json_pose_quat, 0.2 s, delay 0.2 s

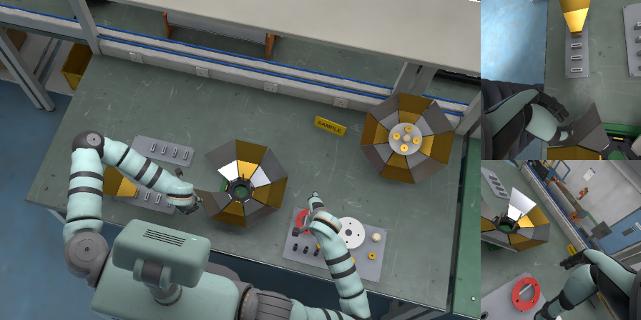R 393 -294 202, 0 0 -100, 97 25 0, 81, tips 13 -10 103, 17 85 106, 3 88 105. L 353 72 133, 51 -45 -73, 54 -50 68, 16, tips 12 -25 104, 19 -54 106, 6 -54 105. Base. Camera -142 -235 1718, 39 12 -91, 27 -96 -1
{"right": {"position": [0.393, -0.294, 0.202], "rotation": [0.001, 0.611, 0.791, 0.001], "gripper": 0.081, "thumb": [0.013, -0.010, 0.103], "index": [0.017, 0.085, 0.106], "middle": [0.003, 0.088, 0.105]}, "left": {"position": [0.353, 0.072, 0.133], "rotation": [0.332, 0.852, 0.375, 0.150], "gripper": 0.016, "thumb": [0.012, -0.025, 0.104], "index": [0.019, -0.054, 0.106], "middle": [0.006, -0.054, 0.105]}, "base": [0.000, 0.000, 0.000]}

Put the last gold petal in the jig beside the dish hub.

{"right": {"thumb": [0.012, -0.010, 0.103], "index": [0.017, 0.088, 0.105]}, "left": {"position": [0.351, 0.073, 0.135], "rotation": [0.331, 0.853, 0.375, 0.150], "index": [0.020, -0.053, 0.106], "middle": [0.006, -0.053, 0.105]}}
